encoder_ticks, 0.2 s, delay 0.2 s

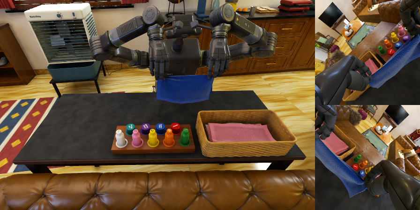R joints 152 35 -76 100 -86 98 -122, 536 -105 231, 0 0 -100, 99 17 0, 0, tips 13 47 122, 18 58 126, 3 58 126, -13 50 122, -28 52 109. L joints 150 33 -74 99 93 -99 58, 538 94 232, 0 0 -100, -98 18 0, 0, tips 17 -45 121, 21 -60 126, 3 -56 125, -13 -51 122, -28 -53 109. Torso joints 36. Base. Camera 1146 -133 572, -77 0 -64, 2 100 -2
3774,2448,1182,3187,1066,3162,656,0,13,47,122,18,58,126,3,58,126,-13,50,122,-28,52,109,3759,2423,1202,3172,3102,924,2705,0,17,-45,121,21,-60,126,3,-56,125,-13,-51,122,-28,-53,109,36,0,0,2048

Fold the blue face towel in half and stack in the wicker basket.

3774,2449,1183,3188,1066,3162,655,0,19,72,108,20,37,117,5,47,121,-13,51,122,-28,52,109,3759,2422,1202,3171,3102,924,2706,0,20,-70,108,20,-38,117,4,-47,121,-13,-51,122,-28,-53,109,36,6,103,2049
